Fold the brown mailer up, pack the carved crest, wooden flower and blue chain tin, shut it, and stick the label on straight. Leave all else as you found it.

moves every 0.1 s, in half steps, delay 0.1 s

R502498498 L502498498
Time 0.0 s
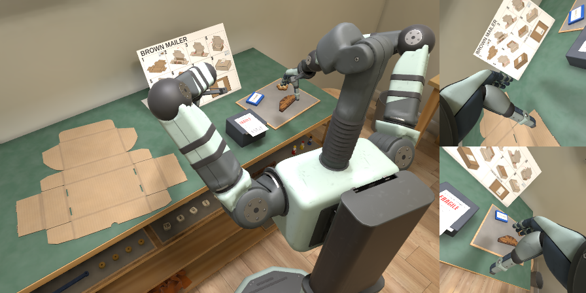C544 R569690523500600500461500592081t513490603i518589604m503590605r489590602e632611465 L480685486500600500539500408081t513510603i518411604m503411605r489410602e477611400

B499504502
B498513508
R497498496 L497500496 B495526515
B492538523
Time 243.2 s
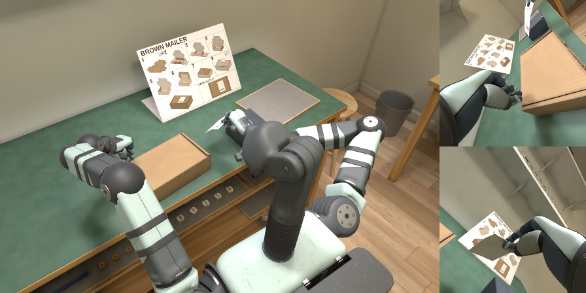C544 R505694481449558564464418545000t513532605i515540605m505538554r492536548e610669446 L432704450506599516462517409000t512466604i518458605m504459605r490458602e453642370

R402502447507494507500e341450521
R402502447509494509500e322438499
R402502449509494509500e331448478
R406504449509494507500
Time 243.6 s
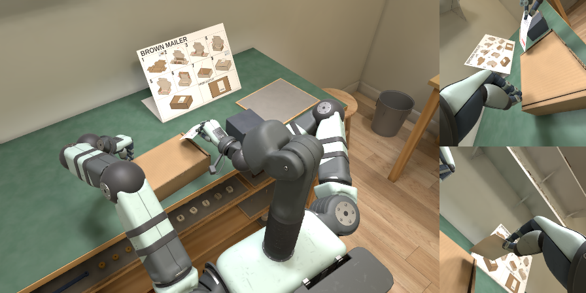C544 R484695470444552565467414540000t513532605i515540605m505538554r492536548e577659451 L431704450506599516462517409000t512466604i518458605m504459605r490458602e453642370

R425510454 Lt501496499
R456524464500498502500
R484534476496498499500
R501540482495498495500
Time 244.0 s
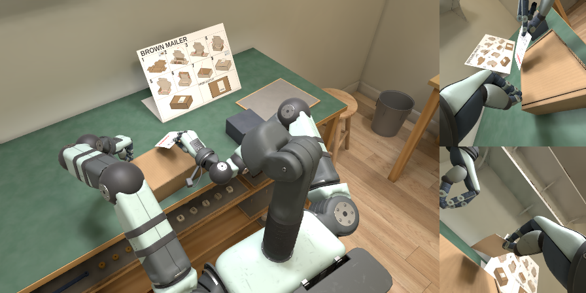C544 R468697462441548565468412536000t513532604i515540605m505538554r492536548e555656445 L431704449507599516462517409000t512466604i518458605m504459605r490458602e453642370

R510544484493500493500
R512538486493500493500
R512534488493500493500
R512532488493500495500
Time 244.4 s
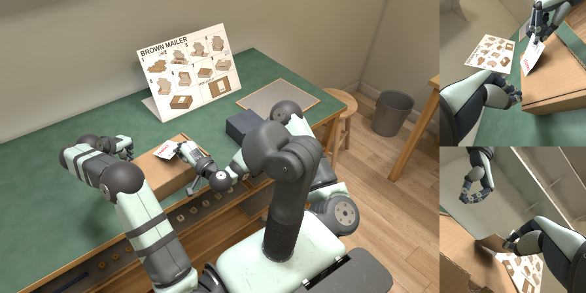C544 R469706458443553563464415539000t513532604i515541605m505538554r492536548e550657444 L431704449507599516462517409000t512466604i518458605m504459605r490458602e453642370

R511526490493500497500
hold
R504502497500500498500
hold
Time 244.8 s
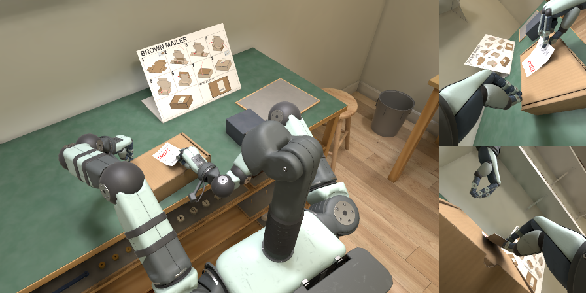C544 R470711457445557561462418543000t513533604i515541605m505538554r492536548e550659445 L431704449507599516462517409000t512466604i518458605m504459605r490458602e453642370

hold
hold
hold
hold
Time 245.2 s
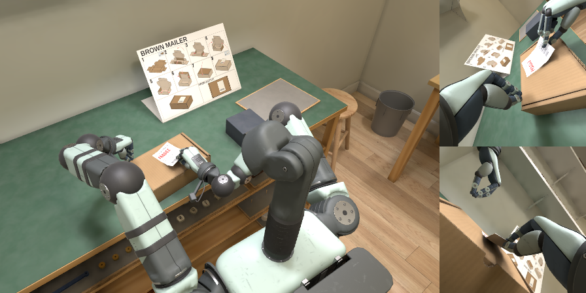C544 R470711457445557561461418542000t513533604i515541605m505538554r492536548e550659445 L431704449507599516462517409000t512466604i518458605m504459605r490458602e453642370

R504500497
hold
R504500497
hold
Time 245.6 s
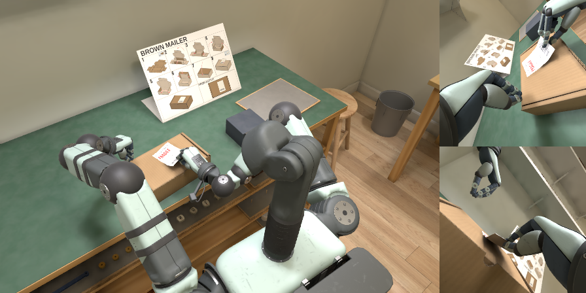C544 R471711457445557561461418543000t513533604i515541605m505538554r492536548e550659445 L431704449507599516462517409000t512466604i518458605m504459605r490458602e453642370

hold
R502492500497504505500
R500484502493510509500
R500484502490514512500
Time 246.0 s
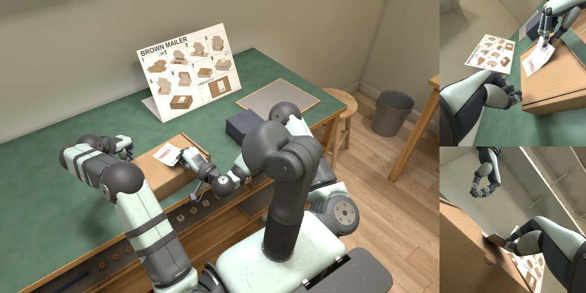C544 R471711457445557561463418544000t513533604i515541605m505538554r492536548e550659445 L431704449507599516462517409000t512466604i518458605m504459605r490458602e453642370

R500490502488516514500
R500500500486516516500
R502508498488514514500e473512494
R503512495493508509500e475504492
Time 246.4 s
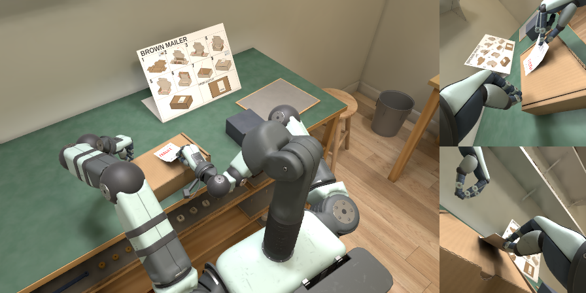C544 R470709458446558562476419554000t513533604i515541605m505538554r492536548e550663447 L431704449507599516462517409000t512466604i518458605m504459605r490458602e453642370

R505512495498504502500
R505508495
hold
hold
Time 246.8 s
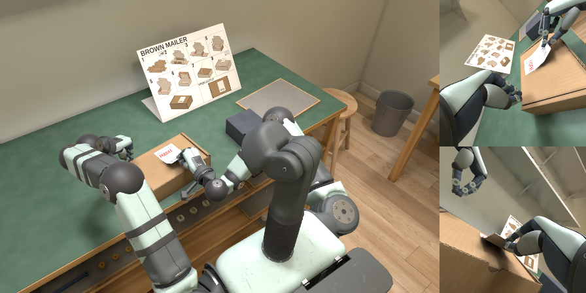C544 R471712457447558562481421558000t513533604i515541605m505538554r492536548e546663445 L431704449507599516462517409000t512466604i518458605m504459605r490458602e453642370

hold
L541502531496508503500
L580506565491516505500
L600510581489520506500
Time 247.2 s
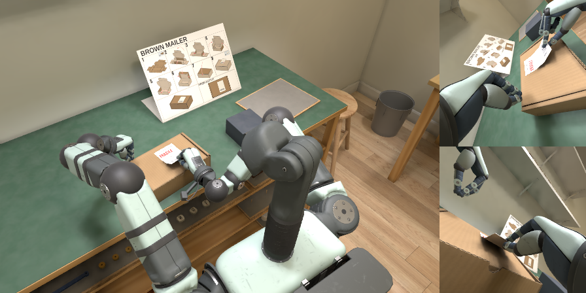C544 R471712457447558562481420558000t513533604i515541605m505538554r492536548e546663445 L434704451506599515460516410000t512466604i518458605m504459605r490458602e454642371

L596510577489520506500
R502498498 L582520565491516505500
L561530548494512503500
L536534525
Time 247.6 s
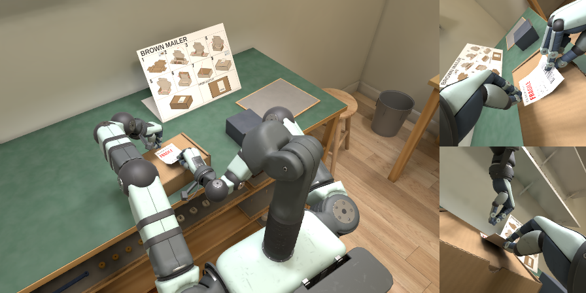C544 R471712457447558562481421558000t513533604i515541605m505538554r492536548e546663445 L453707468503600505447506415000t512466604i518458605m504459605r490458602e458654383

L513532506
L503528495
L501522494500500502500
L499518496
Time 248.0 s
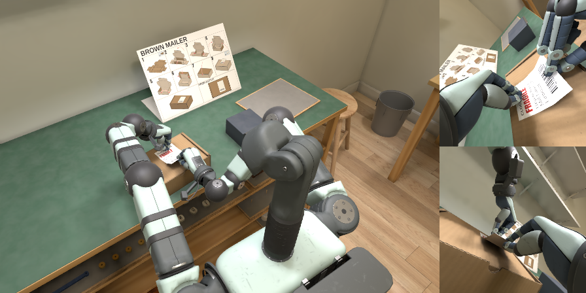C544 R471712457447558562481421558000t513533604i515541605m505538554r492536548e546663445 L457714471503600504445505417000t512466604i518458605m504459605r490458602e460659386

Rt502507498i500496499 L502516498
Rt501502500i500499500 L502516498t501486494i499508496m500504498
Rt500499500i500501500 Lt503475487i499515492m501507496
Lt504470482i498518490m501509495
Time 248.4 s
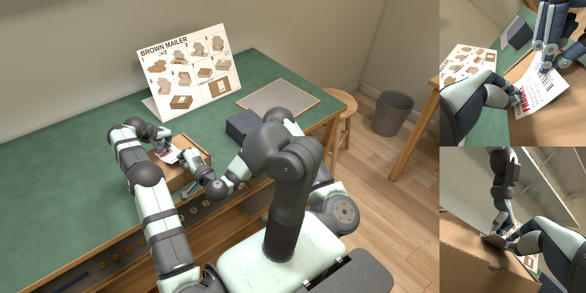C544 R471711457447558562481420558000t513533604i515542605m505538554r492536548e546663445 L457716471502600505445505417000t512465604i518458605m503459605r490458602e460659386

Rt500499500
Rt500499500i500502501 Lt505473484m500507496
Rt501498499i500505501 Lt506474485i499517491
Rt501493499i499511501m500499503r500499502
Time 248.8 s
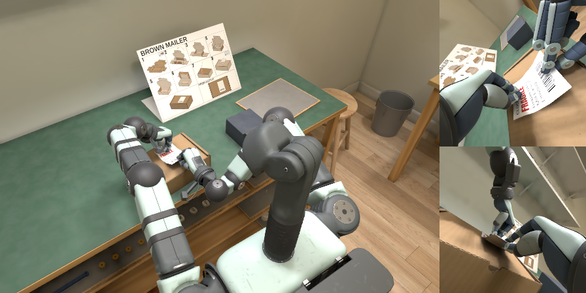C544 R471712457447558562481421558000t513530605i515541605m505538554r492536548e546663445 L457716472502600505445505417000t510460602i517460604m502461603r490458602e460659387

Rt500489499i498515501m500500505r500499504
Rt500487499i497514500m500499506r500499505
Rt500489499i498507499m500500505r500499505
Ri499501499m500499503 Lm502506497
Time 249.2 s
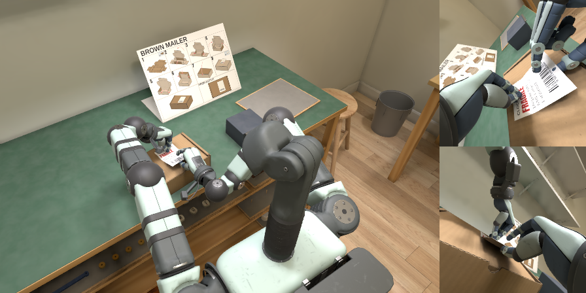C544 R471712457447558562481420558011t512522604i514554606m506537558r492535552e546663445 L458716472503600505445505417000t510459602i517461604m502461603r490458602e460659387

R505498491500496500500t501495500m500500502 Lt504482490i500511495m501504499
R517498479505486491500t501497500m500500502r500500501 Lt503490495i500506498m501502500
R530500469510476482500t501501501 Lt501498498i502501500m500500501
R527500480508476483500t500506501 Lt501503500i504498501m500498502
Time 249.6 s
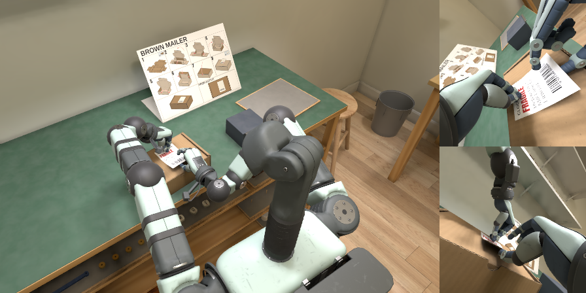C544 R472712456445558561477420556019t513515603i513555605m506536562r492534555e546660444 L458716471503600505445505417000t510460602i516461604m502460604r490458602e460659387

R518498495502482488500t500507501
R512496502498486488500t500507500
R510496499499486490500t500505500 Li501498501
R505500491497484490500 Lt500501499
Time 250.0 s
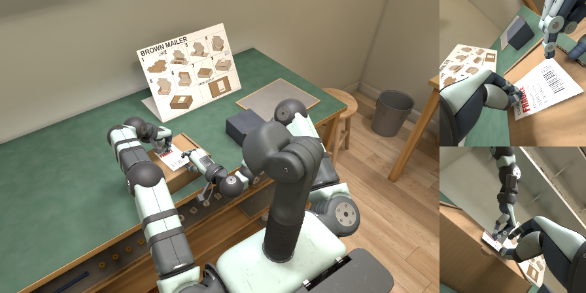C544 R476711453444562554461422549013t513521604i513555605m506536562r492534555e556657446 L457716471502600505445506417000t511463602i519460605m503460604r490458602e460659387

R505494495499484492500e618648560 Lm499497502
R509488505499488496500e616652536
R509486505500488498500e596628508 L501512494m499497502
R517492518501490496500e586608494 Lt500501500m499496502
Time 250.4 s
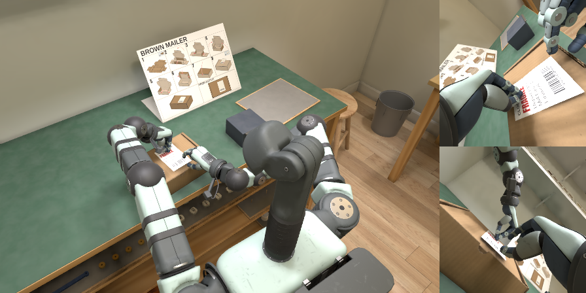C544 R477710452442566547451425545010t513524604i513555605m506536562r492534555e576682457 L458716472502600505445505417000t511464601i520460605m503461604r490458602e460659387

R520494523501492496500e567560488
R516494516499490496500e545520492 L501512494
R511496508499490496500e534504495 L501512492
R511496508499490496500e527496494
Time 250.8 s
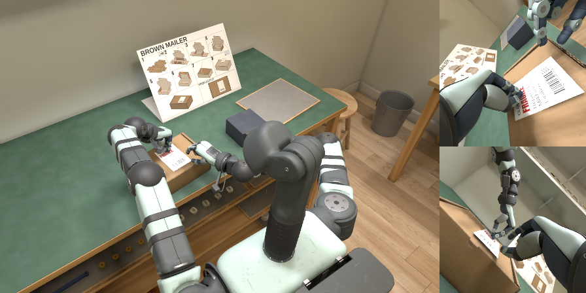C544 R481709456441568544446427541009t513524604i513555605m506536562r492534555e591697455 L458716472502600505445505417000t511464601i520460605m503461604r490458602e460659386

R511494507499488496500e525488492 L503512493
R517490518497484494500e539480492 L510512486
R532484540494472489500e564474483 L522512473
R551480559494468485500e575470473 L533512461
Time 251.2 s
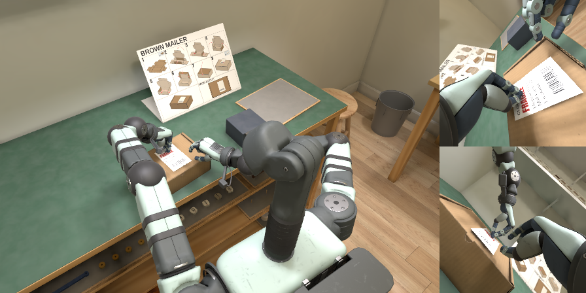C544 R484708458439570537440429537009t513524604i513555605m506536562r492534555e598695454 L458716471502600505445506417000t511464601i520459605m502460604r490458602e461657386

R561480574494472485500 L538512456
R560484578493476483500 L536512456m500498501
R559486585493478481500 L534512455m500499501e528462482
R556486583493480483500 L532510457t500499500i500499500e519464477
